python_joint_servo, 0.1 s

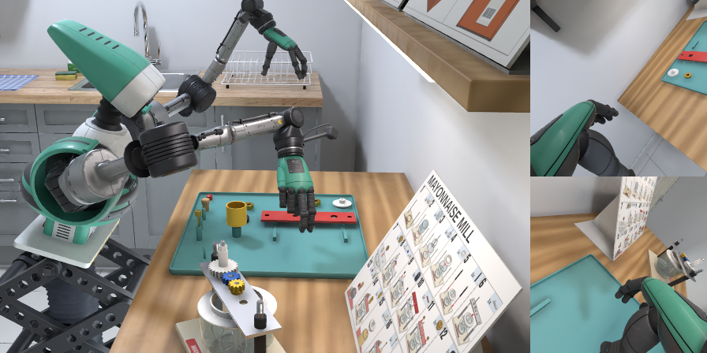R joints 137 29 -111 88 86 -110 126, 591 -193 81, 0 0 -100, 22 -98 0, 71, tips 15 4 124, 24 90 126, 7 90 125, -10 40 66, -21 39 60. L joints 117 58 -40 77 82 -112 -3, 529 395 293, 0 1 -100, -94 34 1, 96, tips 15 12 123, 21 -106 124, 4 -106 125, -13 -107 122, -28 -104 102. Torso joints 120. Base. Camera 575 -1439 640, -5 94 -35, 100 5 0
right.servo_j([2.389, 0.513, -1.929, 1.529, 1.509, -1.913, 2.193])
right.gripper.move(0.071)
right.move_thumb(0.015, 0.004, 0.124)
right.move_index(0.024, 0.090, 0.126)
right.move_middle(0.007, 0.090, 0.125)
right.move_ring(-0.010, 0.040, 0.066)
right.move_little(-0.021, 0.039, 0.060)
left.servo_j([2.049, 1.017, -0.693, 1.339, 1.423, -1.949, -0.059])
left.gripper.move(0.096)
left.move_thumb(0.015, 0.012, 0.123)
left.move_index(0.021, -0.106, 0.124)
left.move_middle(0.004, -0.106, 0.125)
left.move_ring(-0.013, -0.107, 0.122)
left.move_little(-0.028, -0.104, 0.102)
torso.move(0.120)
base.move(0.000, 0.000, 0.000)

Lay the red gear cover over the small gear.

right.servo_j([2.408, 0.294, -2.027, 1.365, 1.666, -1.877, 2.305])
right.move_little(-0.021, 0.039, 0.059)
left.servo_j([2.047, 1.019, -0.692, 1.340, 1.424, -1.949, -0.059])
